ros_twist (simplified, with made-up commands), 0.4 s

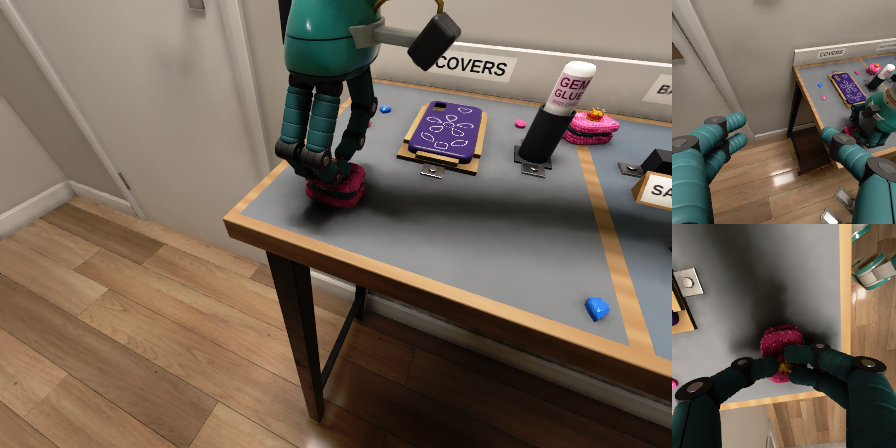R 429 -33 31, -1 1 -100, -80 60 1, 6, tips 0 -14 130, 12 8 131, -12 11 131. L 518 195 249, 52 -56 -64, -73 -68 1, 75, tips 0 46 146, 12 -45 147, -12 -45 147. Base. Head -6 45. Camera 189 -8 193, 71 -7 -70, -10 -99 0

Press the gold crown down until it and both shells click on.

right_twist: {linear: {x: 0.000, y: 0.000, z: -0.009}, angular: {x: 0.00, y: 0.00, z: 0.00}}
right_gripper: {position: 0.003}
right_thumb: {thumb_x: 0.000, thumb_y: -0.001, thumb_z: 0.003}
right_index: {index_x: 0.000, index_y: 0.003, index_z: 0.003}
right_middle: {middle_x: 0.000, middle_y: 0.008, middle_z: 0.003}
left_twist: {linear: {x: 0.000, y: 0.000, z: 0.000}, angular: {x: 0.00, y: 0.00, z: 0.00}}
left_gripper: {position: 0.075}
left_thumb: {thumb_x: 0.000, thumb_y: 0.000, thumb_z: 0.000}
left_index: {index_x: 0.000, index_y: 0.000, index_z: 0.000}
left_middle: {middle_x: 0.000, middle_y: 0.000, middle_z: 0.000}
cmd_vel: {linear: {x: 0.000, y: 0.000}, angular: {z: 0.000}}
head: {pan: 0.00, tilt: 0.00}
